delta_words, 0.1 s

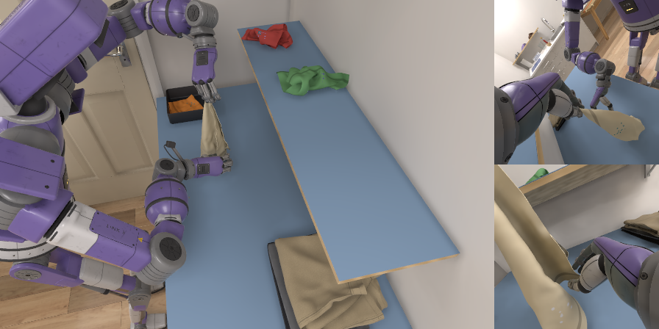R -114 819 734, 26 55 79, 97 -11 -24, 23, tips 15 28 125, 21 66 126, 4 66 126, -13 66 122. L -128 590 763, 18 98 -3, 14 0 99, 0, tips 14 -42 126, 23 -50 126, 4 -51 127, -13 -47 122. Base. Camera 1700, -2 76 65, 100 3 0

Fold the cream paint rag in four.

R right 0 close 10t500506500i500493500m500494500r500494500 L right 0t503480493i497510496m500507497r500500500 B500500500
